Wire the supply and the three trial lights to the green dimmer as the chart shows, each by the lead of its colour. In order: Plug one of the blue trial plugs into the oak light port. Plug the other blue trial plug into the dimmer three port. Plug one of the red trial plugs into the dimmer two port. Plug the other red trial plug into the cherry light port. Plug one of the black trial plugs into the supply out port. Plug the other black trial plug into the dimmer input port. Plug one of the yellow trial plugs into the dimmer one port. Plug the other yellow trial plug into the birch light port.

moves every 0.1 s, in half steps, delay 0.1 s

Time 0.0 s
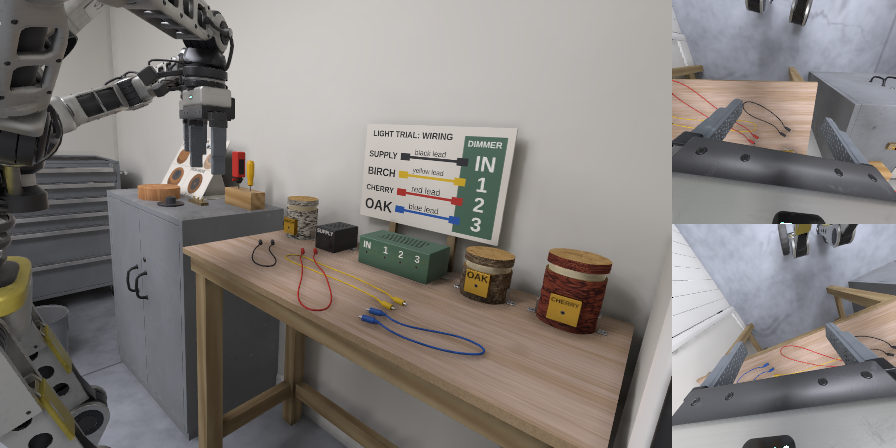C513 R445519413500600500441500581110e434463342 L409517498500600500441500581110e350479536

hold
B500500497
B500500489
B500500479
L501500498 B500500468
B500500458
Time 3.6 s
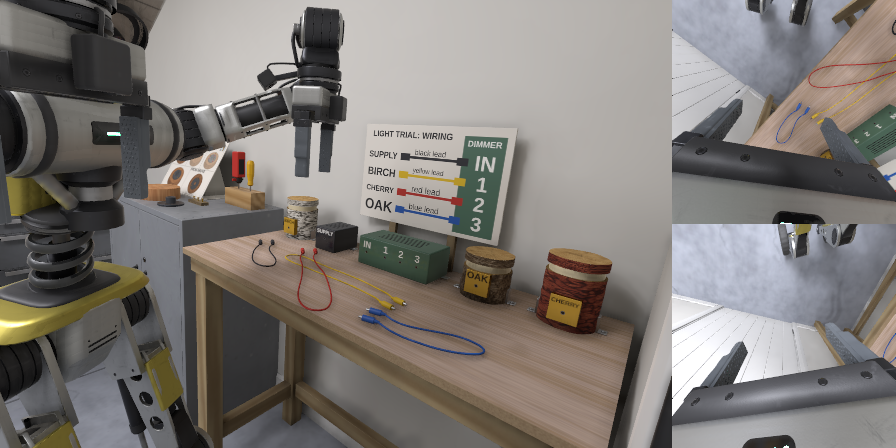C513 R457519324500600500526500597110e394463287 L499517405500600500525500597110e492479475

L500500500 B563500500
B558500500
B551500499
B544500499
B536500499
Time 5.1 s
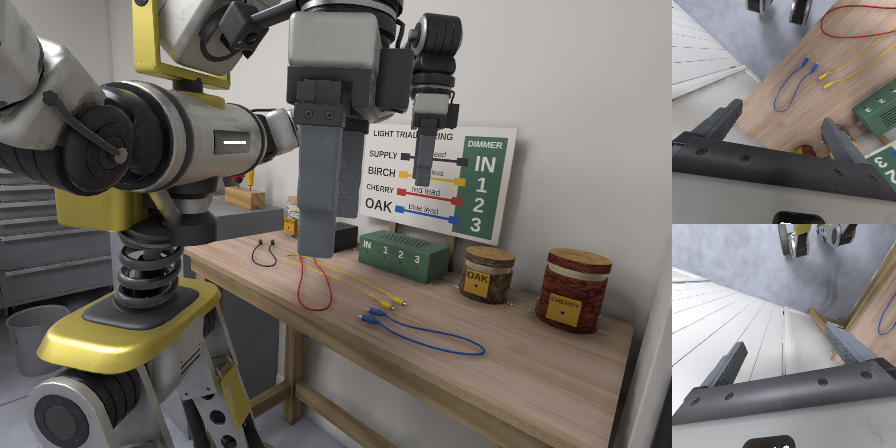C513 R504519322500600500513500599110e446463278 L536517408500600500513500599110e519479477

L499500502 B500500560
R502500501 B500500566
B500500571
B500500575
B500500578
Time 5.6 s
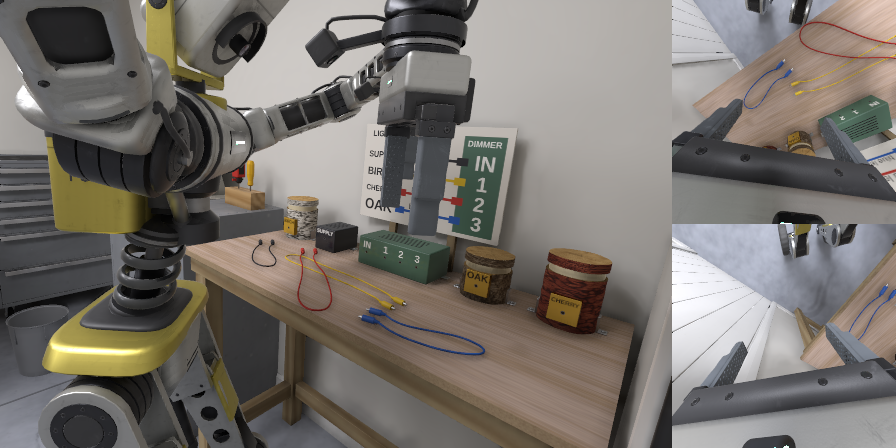C513 R521519342500600500488500599110e476463285 L529517434500600500487500599110e496479496

B500500580
L499500502 B500500581
B500500582
B500500581
B500500579
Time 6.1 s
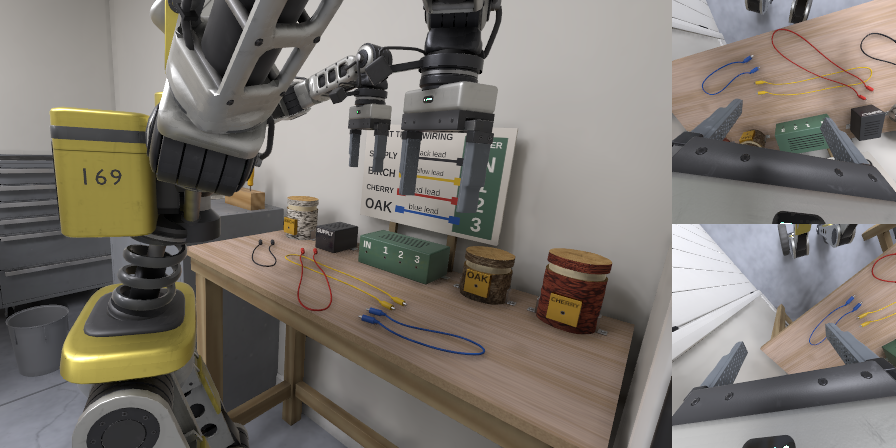C513 R533519370500600500458500591110e508463303 L513517460500600500458500591110e463479509

B500500576
B500500573
B500500568
B500500562
B500500556
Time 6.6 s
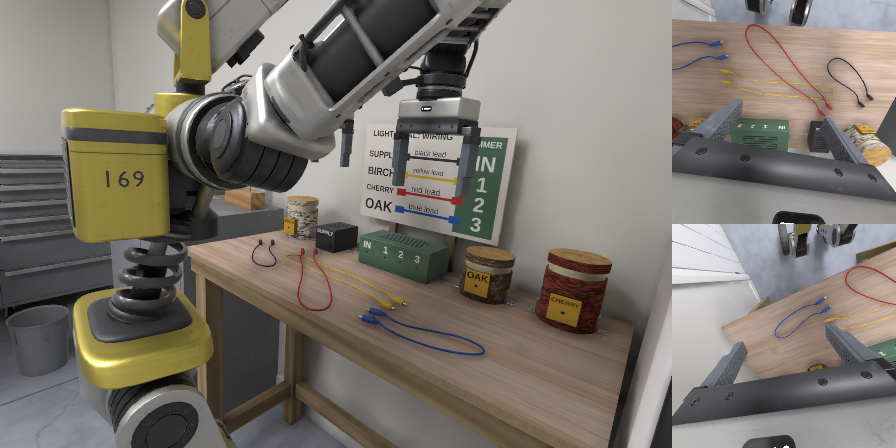C513 R536519397500600500435500576110e530463325 L493517479500600500435500576110e432479513

L503500500 B500500549
B500500542
B500500534
B500500525
R500500497 B500500516
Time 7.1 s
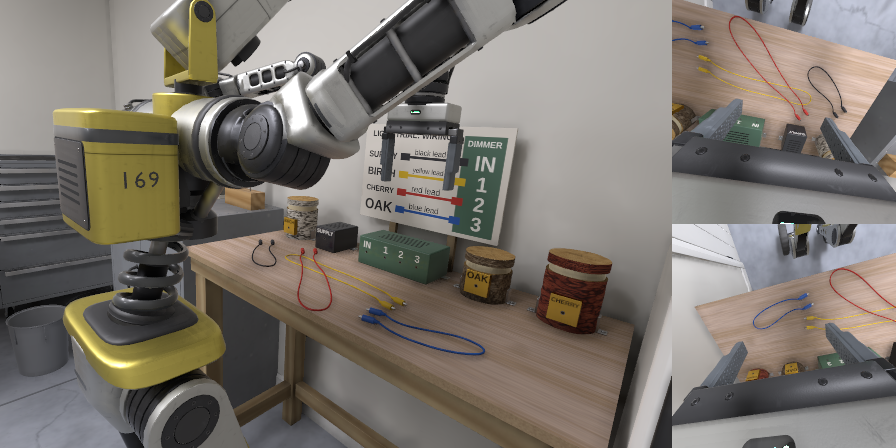C513 R535519412500600500425500566110e539463340 L481517487500600500425500566110e415479511

L501500498 B500500507
hold
hold
hold
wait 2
R503500503501500498500
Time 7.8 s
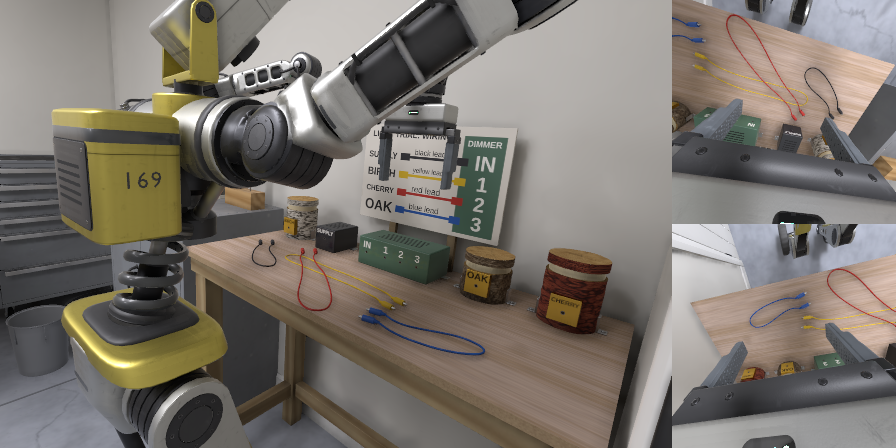C513 R535519413500600500424500565110e540463341 L480517487500600500424500565110e413479510

R512500507507498495500
R521500512512496492500e498504490
R530500517515494489500e495502488
R539496522520494483500e492502485
R549492528524492478500e493506481
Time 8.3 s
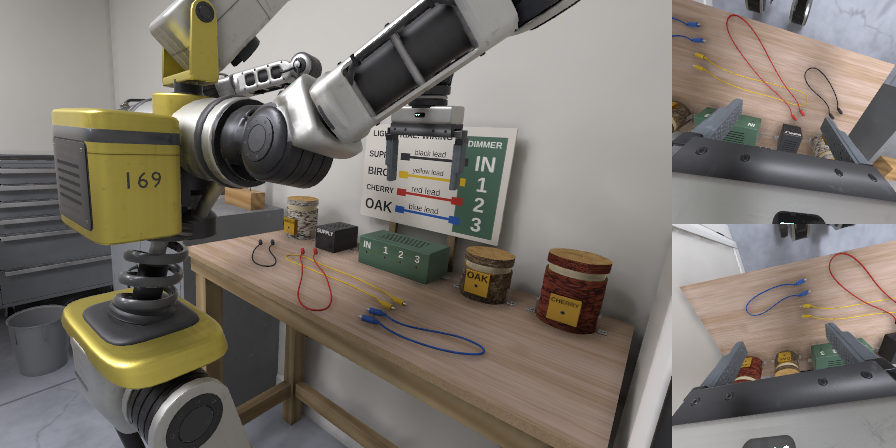C513 R541518417509599512422500562110e539464338 L480517487500600500424500565110e413479510

R557486532527488473500e494508476
R564480532528484469500e493512474
R568472534531480463500e490514471
R570462538533476457500e490516468
R570452538532474452500e491520467
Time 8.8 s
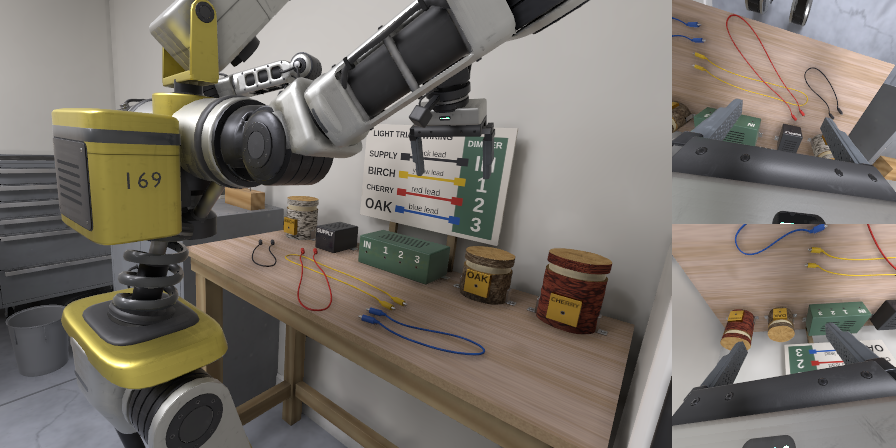C513 R559512426533585541414510549110e537467331 L480517487500600500424500565110e413479510

R567442535532470446500e491524467
R557432535531466440500e491528467
R544422531528462435500e491530467
R530418530525460430500e493532471
R511418527523458425500e495534472
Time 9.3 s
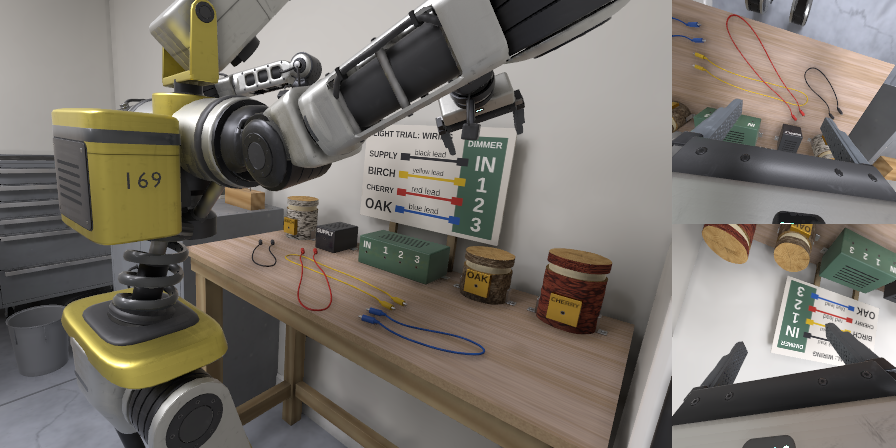C513 R573493435551543575417549528110e535474323 L480517487500600500424500565110e413479510

R490422525521456421500e498538475
R468428523517454418500e501542477
R448438519514454415500e503544481
R428450515512452414500e504544485
R407468511510450410500e506542489
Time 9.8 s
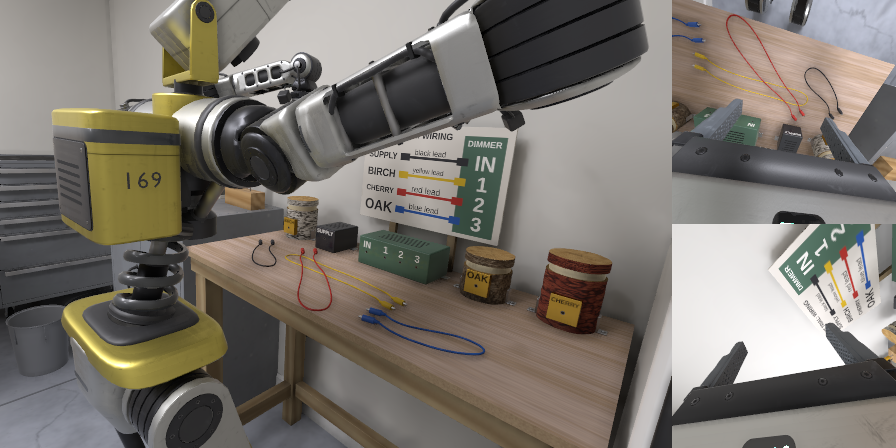C513 R562475441527498596467594511110e535485317 L480517487500600500424500565110e413479510

R394488505509450408500e508542494
R385512501507450410500e511544496
R380530494506448411500e513540503
R381550487503448412500e513534506
R389568478502448413500e514530509
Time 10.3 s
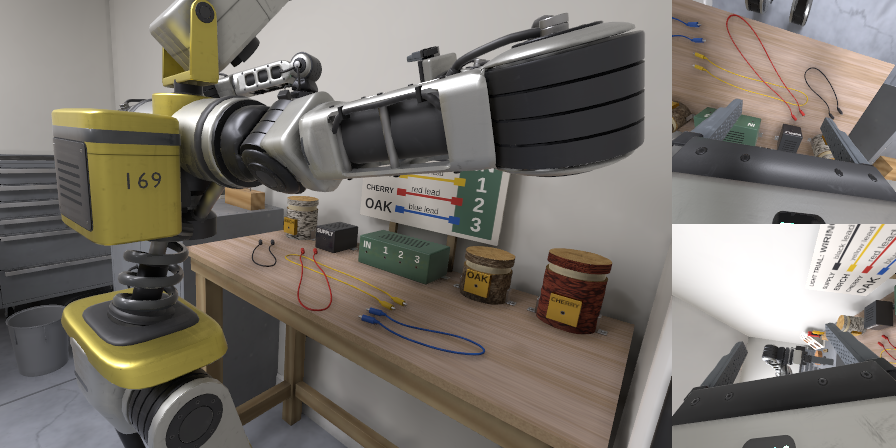C513 R531480440472492596544588521110e537495317 L480517487500600500424500565110e413479510

R398584470501446418500e515528510
R412596465500446419500e517524514
R428600461499448423500e518522515
R445602457496450429500e517518517
R462600452495450434500e517514514
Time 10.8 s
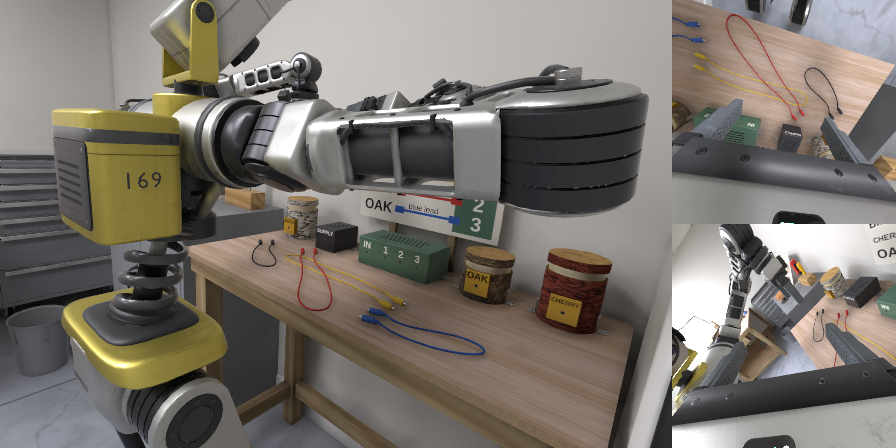C513 R509505430436528571575540552110e541502320 L480517487500600500424500565110e413479510

R477596452494454438500e516512516
R492588454492458444500
R502580457491460448500
R509570461492464454500
R514558465491470461500
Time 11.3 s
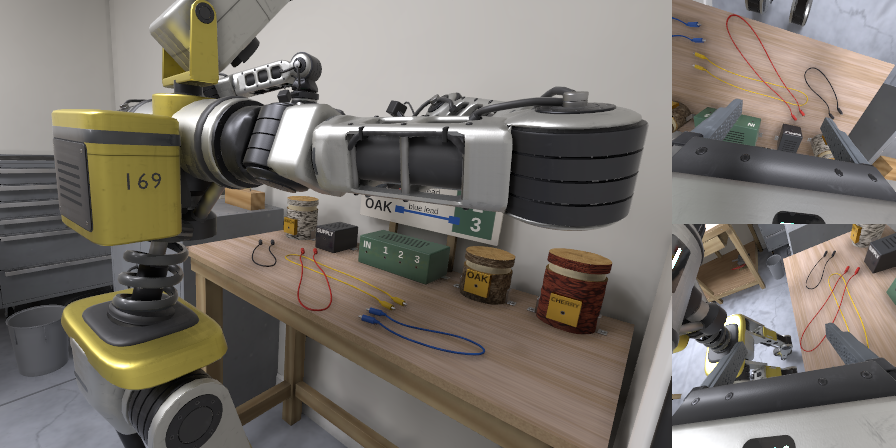C513 R507528418437565542561508579110e545504324 L480517487500600500424500565110e413479510

R517546470491474467500
R518536476493478474500
R514528480494484479500
R510520485494490485500
R508510491496494492500
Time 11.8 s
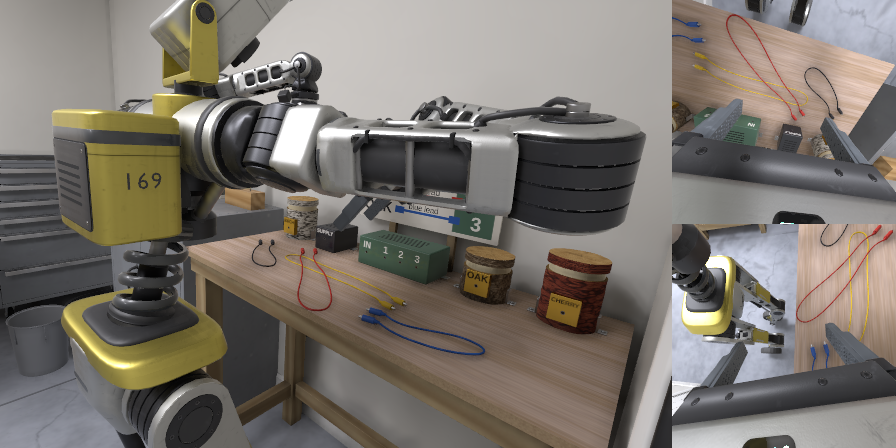C513 R511538412448581527546500589110e546505326 L480517487500600500424500565110e413479510

R505504497498496496500
hold
hold
hold
R502514504500502500460
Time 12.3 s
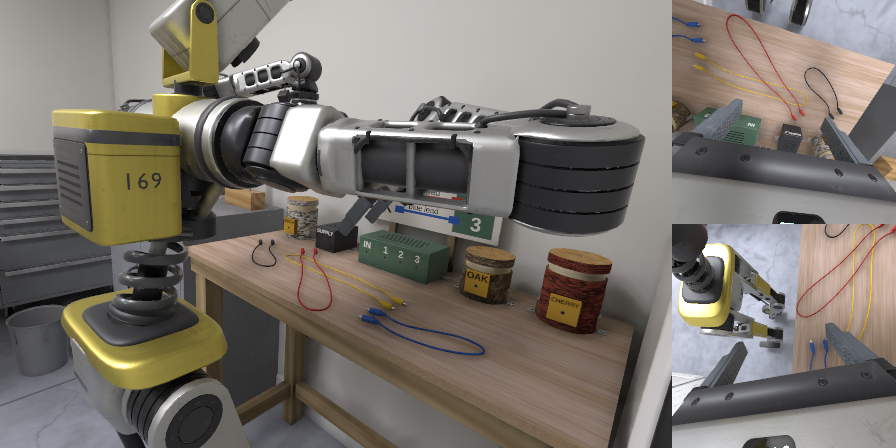C513 R512538411449582526545500589110e547506327 L480517487500600500424500565110e413479510

R508530509500500500460
R511546515500500500460
R516560518500500500460
R519568521500500500464
R521572522
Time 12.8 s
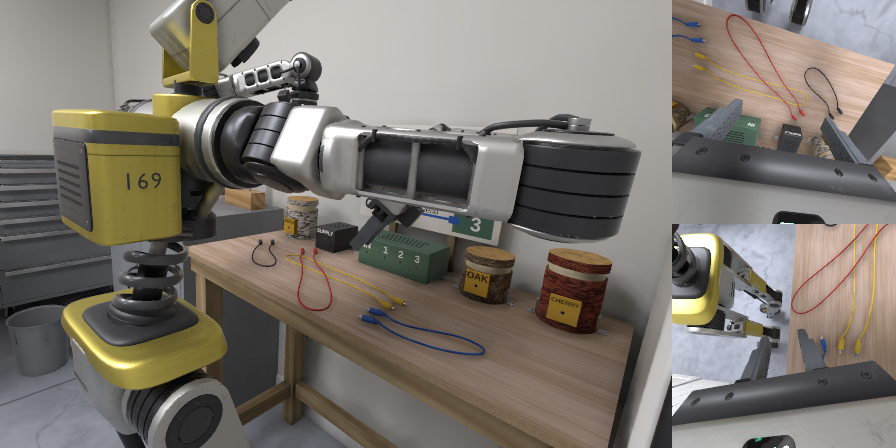C513 R515551416449582526545500589032e549509330 L480517487500600500424500565110e413479510

R521572522500502500500
R519572521
R517568520
R516560518
R514544514
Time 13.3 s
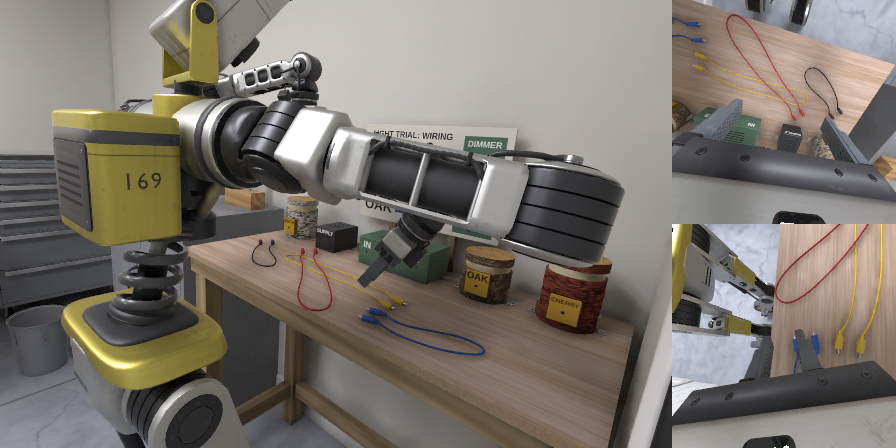C513 R520570421448582526546501589032e551516336 L480517487500600500424500565110e413479510

R509528508
R505514504
hold
hold
hold
R502514501
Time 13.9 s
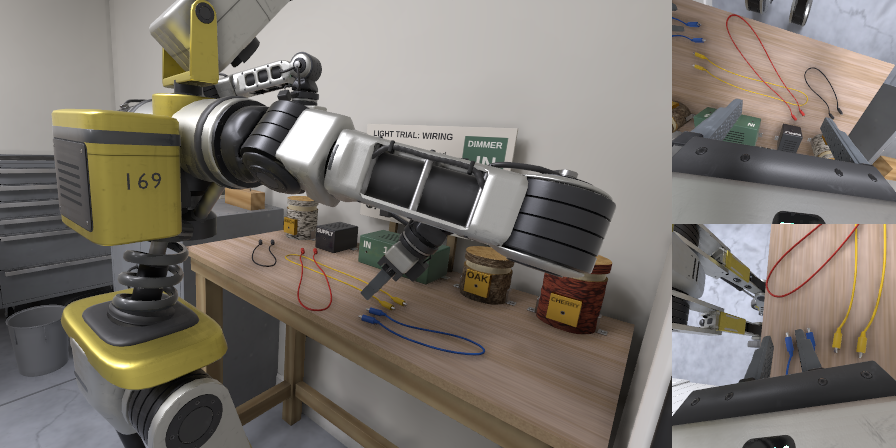C513 R521574423449582526546500589032e552518337 L480517487500600500424500565110e413479510

R503528500
R503542500
R504548501
R503542500
R501530498
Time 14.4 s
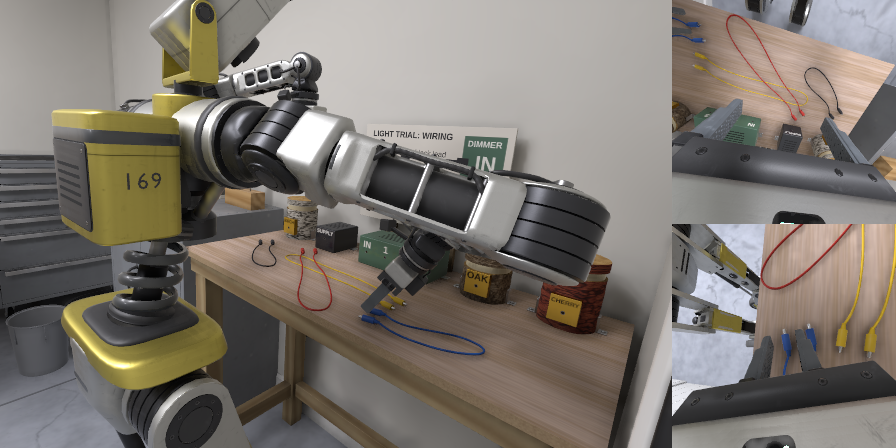C513 R522584423449582526546501589032e552522339 L480517487500600500424500565110e413479510

R500516500
hold
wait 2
R500500500
R500502500
R502504501
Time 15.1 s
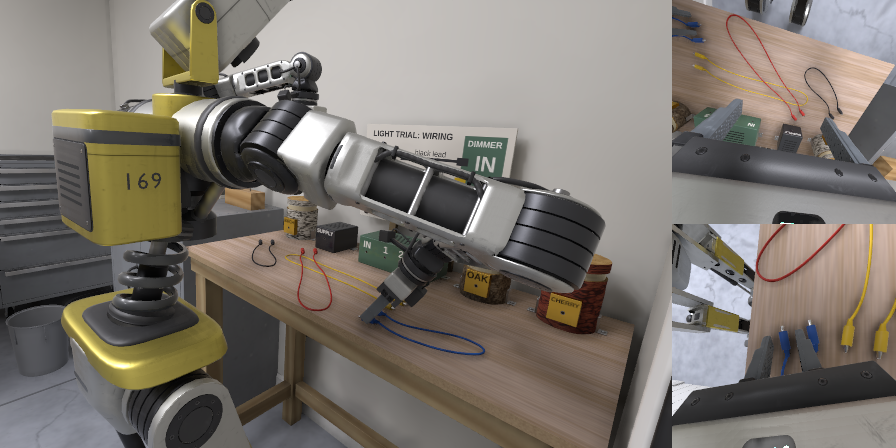C513 R522587423449582526546500589032e552522339 L480517487500600500424500565110e413479510

R500506500
R500508500
R500508500
R500506500
R500506500
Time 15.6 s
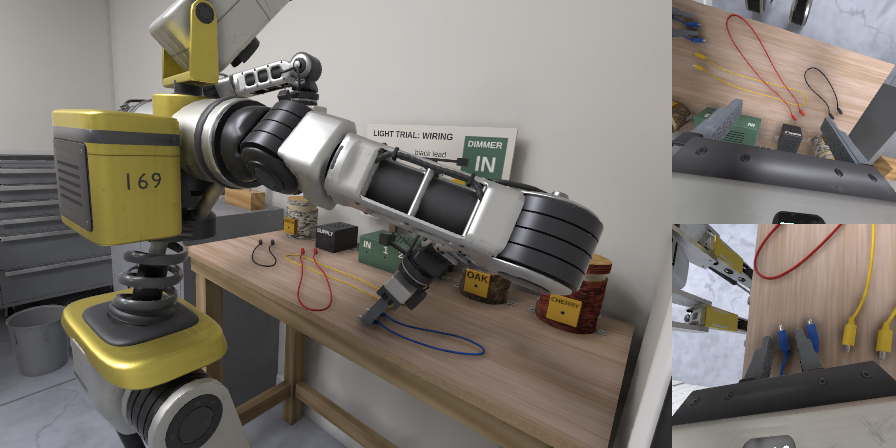C513 R522588423449582526546500589032e552523339 L480517487500600500424500565110e413479510

R500506500
R500500500
hold
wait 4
R500500500500500500468
hold
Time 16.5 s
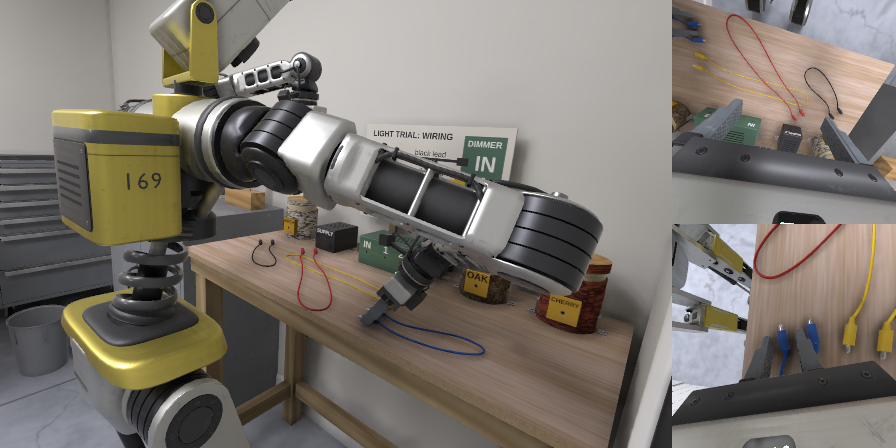C513 R522589423449582526546500589032e552523339 L480517487500600500424500565110e413479510

R501486498
R503466500
R511446506500510500500
R521440512502524501500
R540458518500542500500
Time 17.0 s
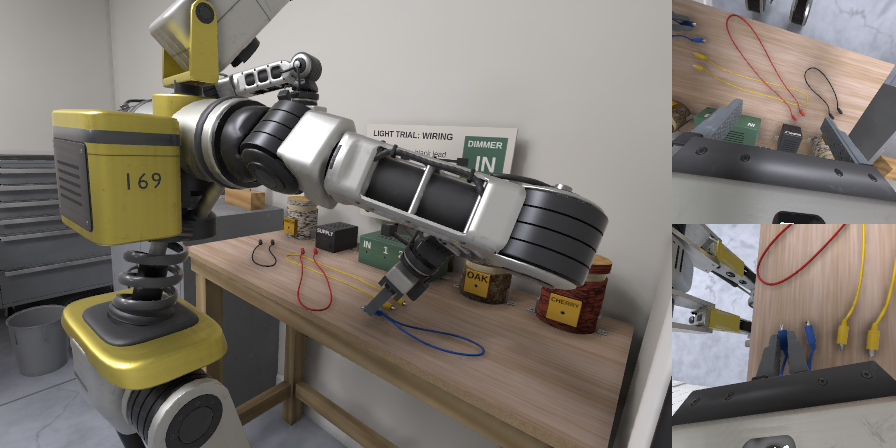C513 R524580424450582529550500586012e551519336 L480517487500600500424500565110e413479510

R555480525500556500500
R562492528500562500500
R564494530500564500500
R565494528501564498500
R565494525501564498500
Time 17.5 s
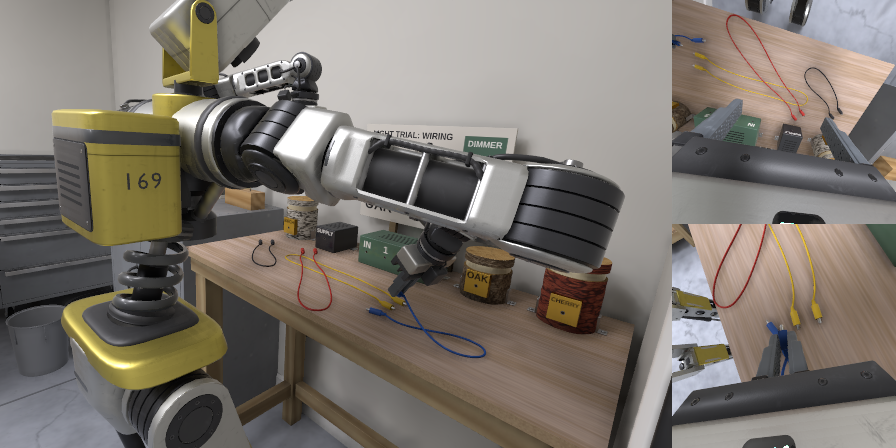C513 R539575431472582550588501548012e550515332 L480517487500600500424500565110e413479510

R565494525500564500500
R566494524500564500500
R566494524500566500500
R566494521500566500500
R566494521500564500500
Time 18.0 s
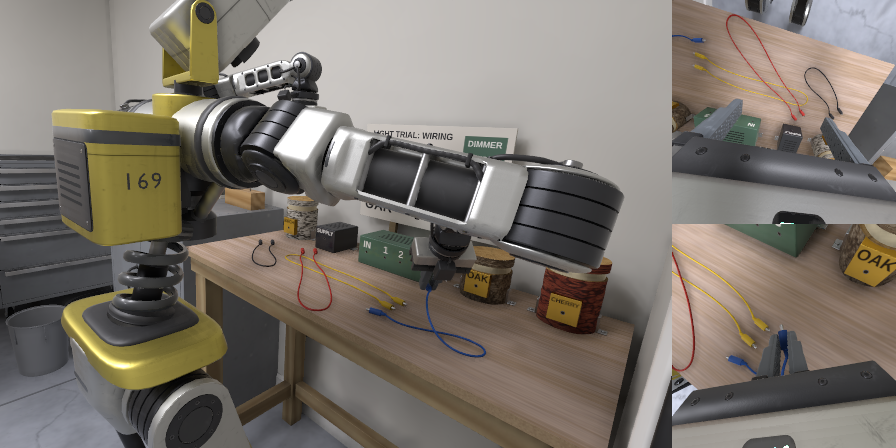C513 R557574437505582557600500490012e551517335 L480517487500600500424500565110e413479510

R566496521500564500500
R569502524500562500500e516526550
R569510529500558500500
R561522536500542500500
R550530537500524500500
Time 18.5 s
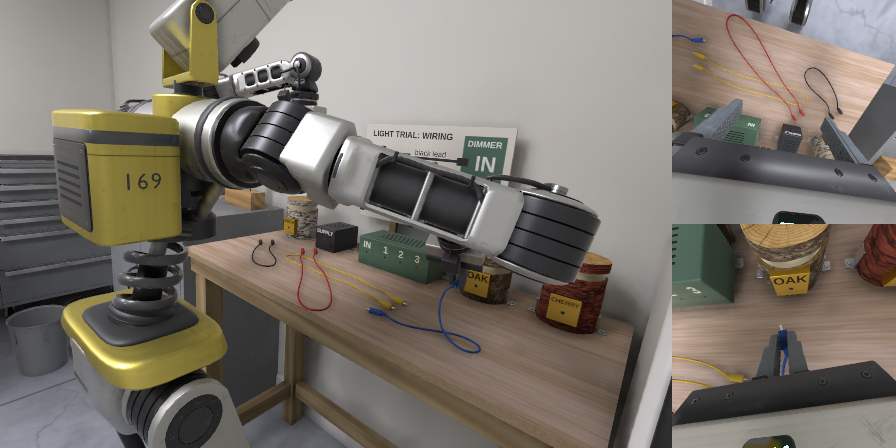C513 R575575444534582546579501439012e555525349 L480517487500600500424500565110e413479510

R535528529500510500500
R522522521
R509512510
hold
hold
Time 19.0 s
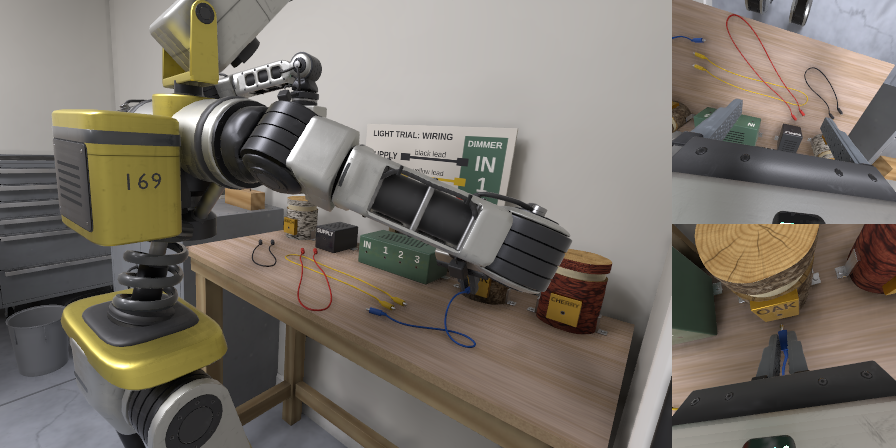C513 R582580450538582543575501434012e555529355 L480517487500600500424500565110e413479510

R505498504499500502500
R511498512496500502500
R511498515
R510498513
R511500509
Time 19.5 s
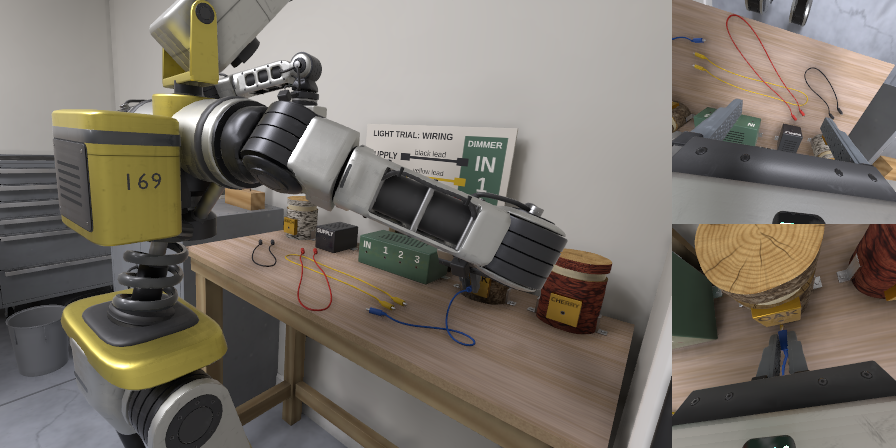C513 R584580452537583542575500434012e555529358 L480517487500600500424500565110e413479510

R508500509
R508498509
R509500510
R509500510
hold
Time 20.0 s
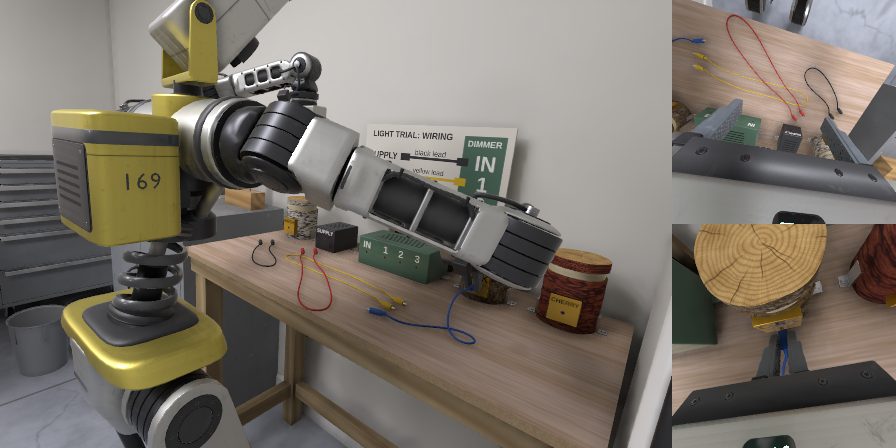C513 R586580454536584541575500434012e556530360 L479517487500600500424500565110e413479510

hold
R511500512
R516500518
R519500521
R516498518
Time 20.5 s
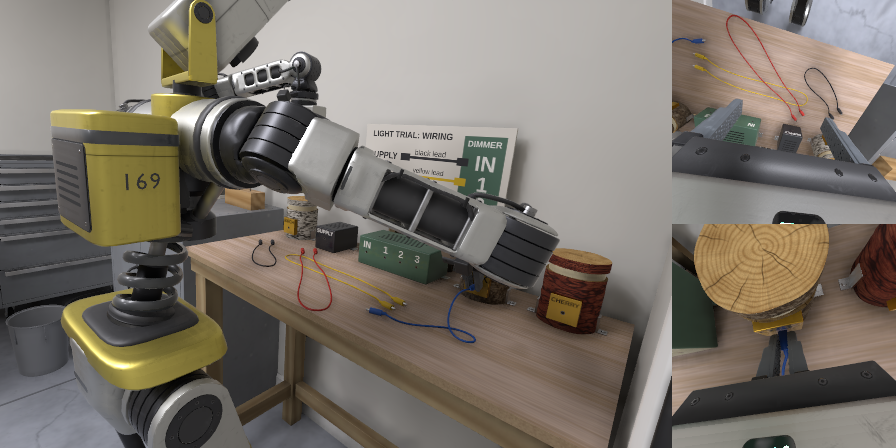C513 R586580454536584540575500434012e556530361 L479516486500600500424500565110e413479510

hold
R514498517505500497500
R508498509
R502498501
R500498500
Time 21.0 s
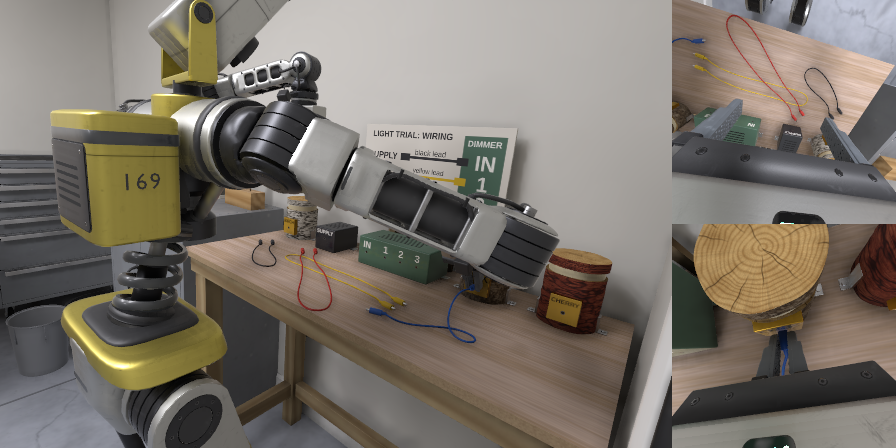C513 R586580454537583541575500434012e556530361 L480517487500600500424500565110e413479510

hold
hold
R500498503500500500520
hold
hold
hold
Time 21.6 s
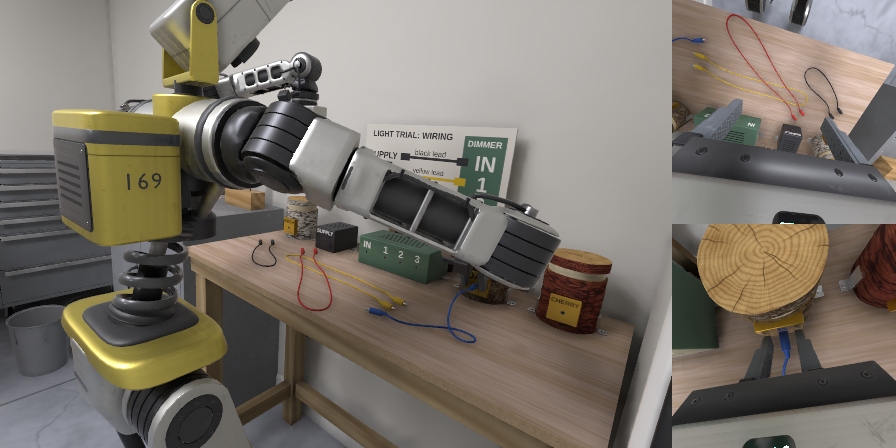C513 R587580455537583542575500434032e556530361 L480517487500600500424500565110e413479510

R498494496
R494478492
R486458488500496500500
R474444481500486500500
R457452480500470500500
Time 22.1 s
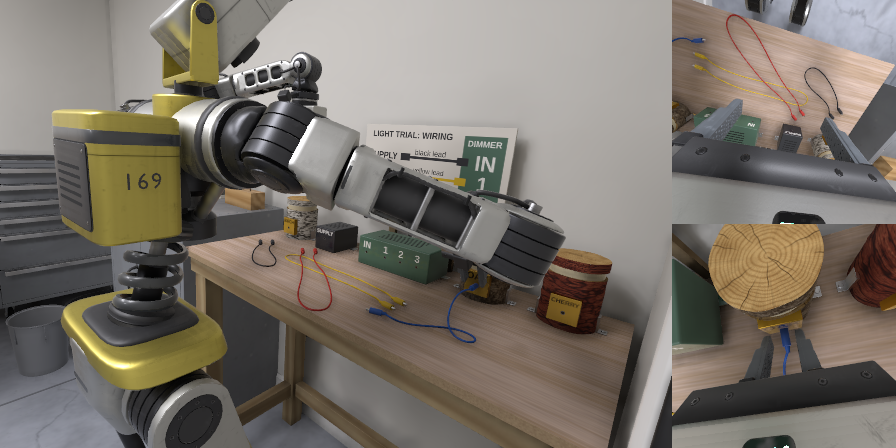C513 R584573453536583543576500436032e556527356 L480517487500600500424500565110e413479510

R444476482500452500500
R436496483500440500500
R434502482502436501500
R433502481502436501500
R433502481502436501500
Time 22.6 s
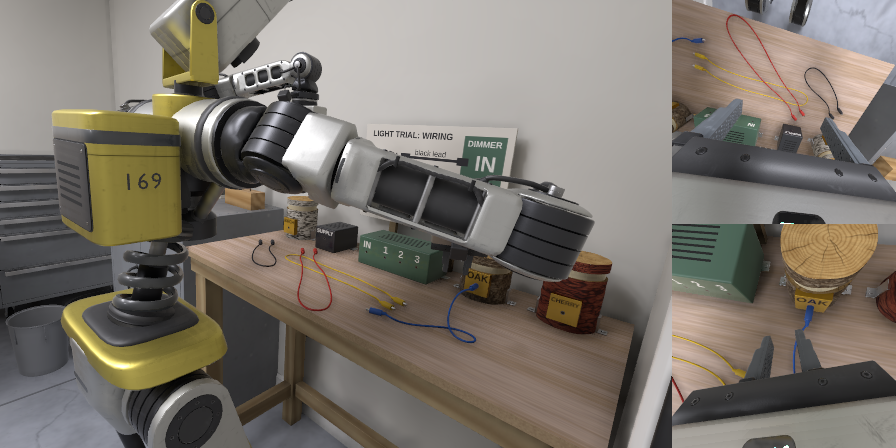C513 R568569447512583555598500479032e554521345 L480517487500600500424500565110e413479510

R431504479500436500500
R431502479500436500500
R433502478502436501500
R434502476502436501500e500496497
R435502475500436500500e502500504
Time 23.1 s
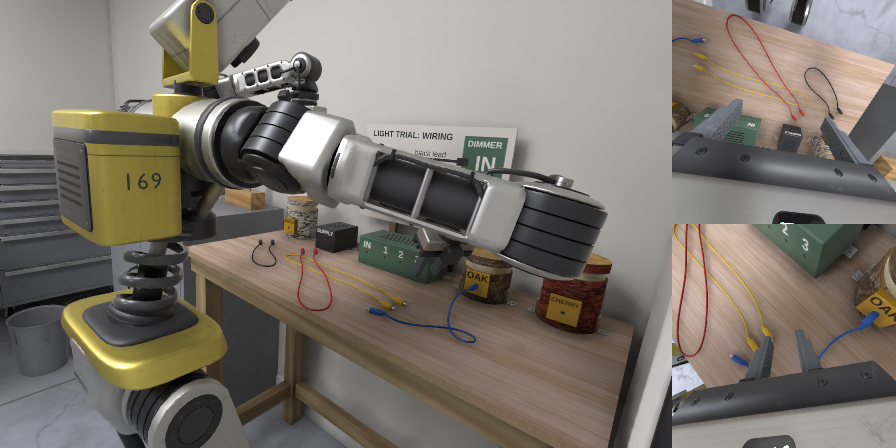C513 R550569442478582553593500538032e553520341 L480517487500600500424500565110e413479510

R435502475500436500500e504504511
R434502473502436501500
R436502473502436501500
R442508475500442500500
R454522480500454500500
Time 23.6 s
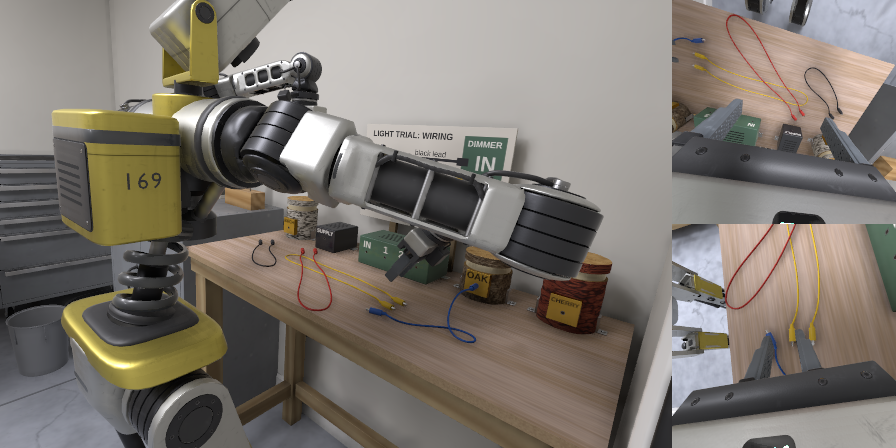C513 R532570434452582532555500583032e554522345 L480517487500600500424500565110e413479510

R470532486500468500500
R485534493
R497524497500496500500
R500510500
hold
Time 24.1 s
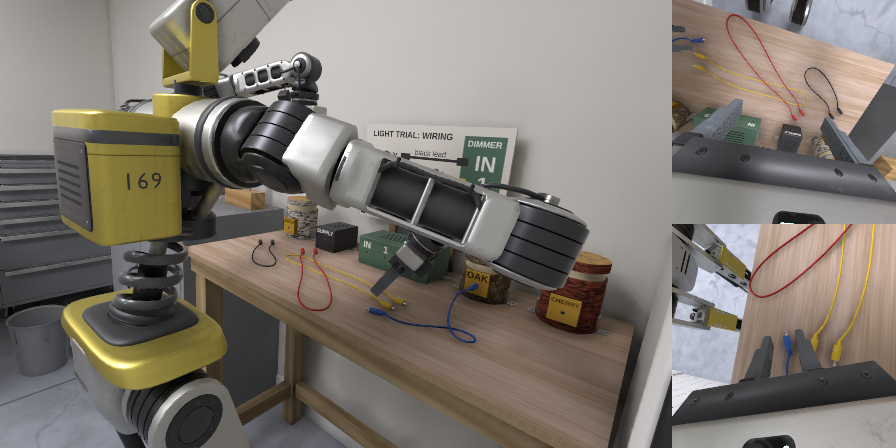C513 R527577432447582522538500593032e554525348 L480517487500600500424500565110e413479510

R500500500
hold
R500508500
R500522500
R500536500
R498544499
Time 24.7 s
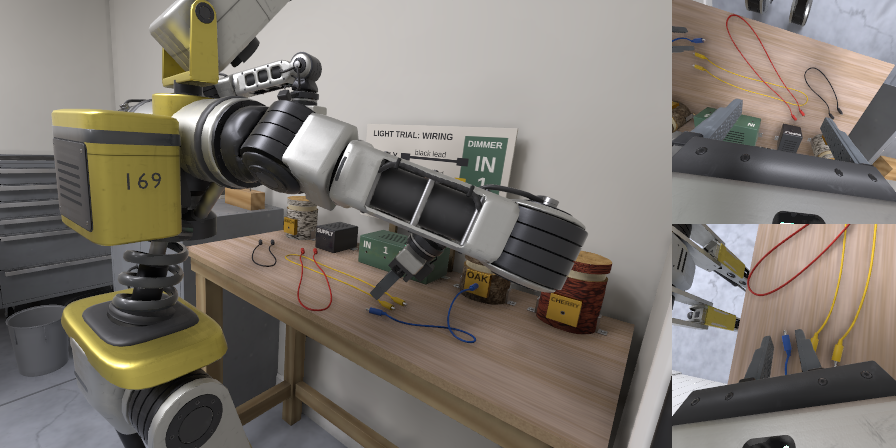C513 R527580432447582522538499592032e554527348 L480517487500600500424500565110e413479510

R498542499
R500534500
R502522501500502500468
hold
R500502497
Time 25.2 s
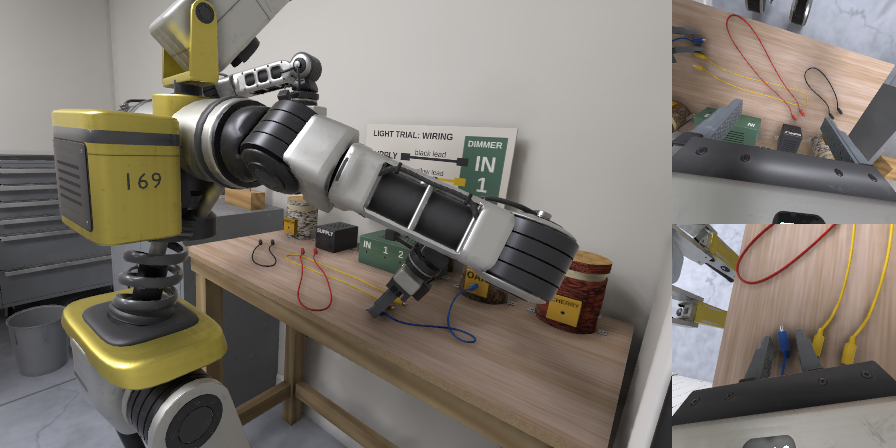C513 R527588432447582523539500592012e553529349 L480517487500600500424500565110e413479510

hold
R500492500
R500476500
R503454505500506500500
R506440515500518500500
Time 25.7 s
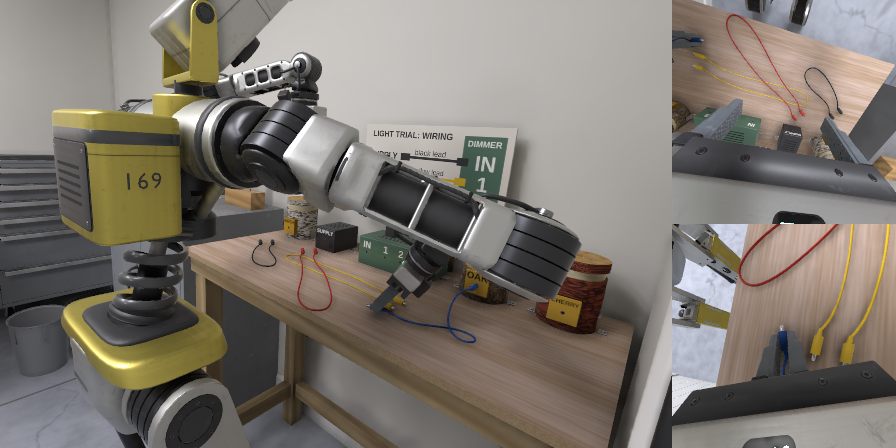C513 R527583432447582524540500591012e554528348 L480517487500600500424500565110e413479510

R510446529500534500500
R515470541500552500500
R520488548500562500500
R522494549500566500500
R523494548500566500500
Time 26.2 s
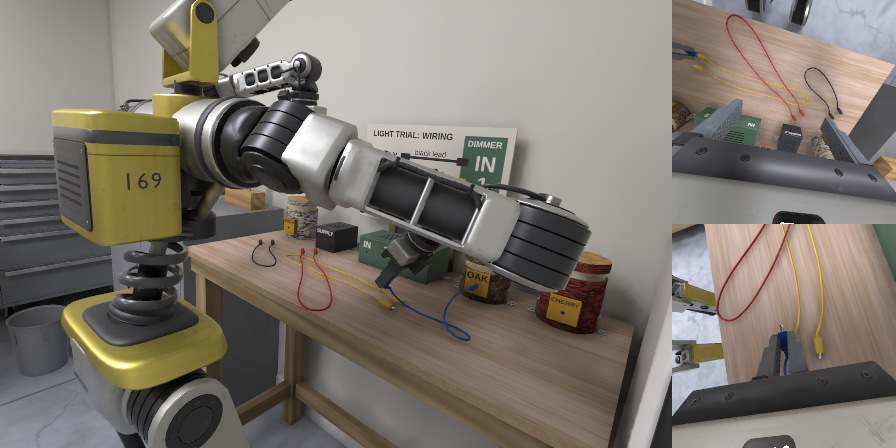C513 R531576443464582545578500563012e554525346 L480517487500600500424500565110e413479510

R523494548502566501500
R523494548502566501500e505506519
R523494545500566500500
R524494543500566500500
R524494543500566500500
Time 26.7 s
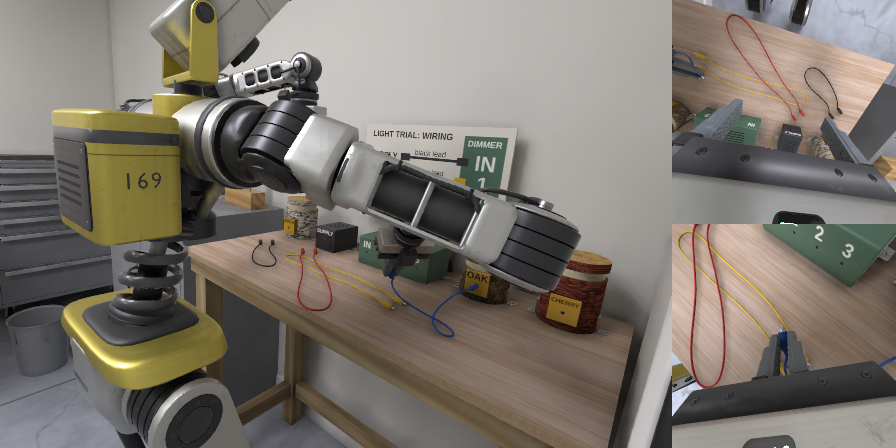C513 R537574455496582558600500507012e555528353 L480517487500600500424500565110e413479510

R525494542500568500500
R526494540500568500500
R528498541500566500500
R530502546500564500500
R534512547500554500500
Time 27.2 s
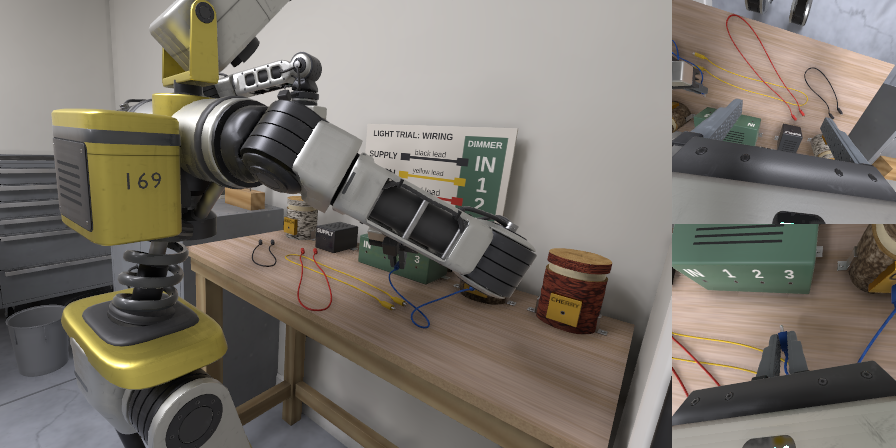C513 R545573467530582549585501448012e553538373 L480517487500600500424500565110e413479510

R537528549500536500500
R535534542500518500500e490508544
R527526530500506500500
R517516517
hold
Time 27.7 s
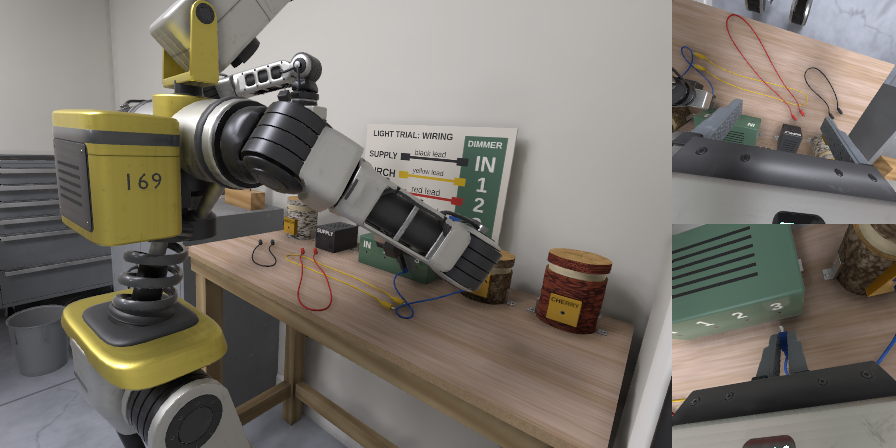C513 R552580477538582543575500433012e550541384 L480517487500600500424500565110e413479510

hold
hold
hold
R502502501495500503500
R505500504491500508500
R505498507488500511500
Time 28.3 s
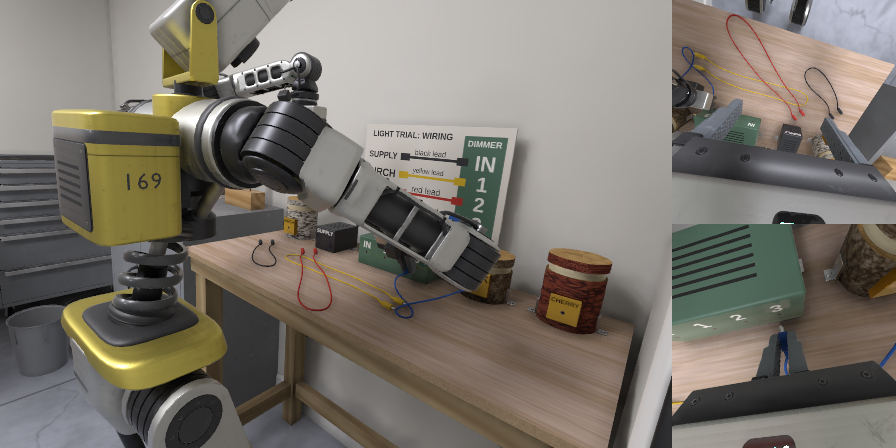C513 R553580477536584541575500434012e550540385 L480517487500600500424500565110e413479510

R505498507487500513500
R505500504488500511500
R505498504491500508500
R505500504
R505500507499500502500
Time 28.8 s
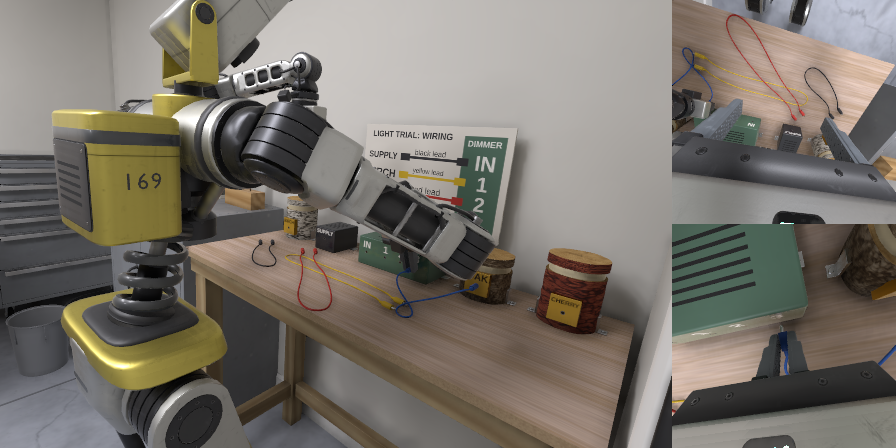C513 R554580478528590532575500434012e550538390 L480517487500600500424500565110e413479510

R505500507
R506498508
R508500506
R509500508
R508500509
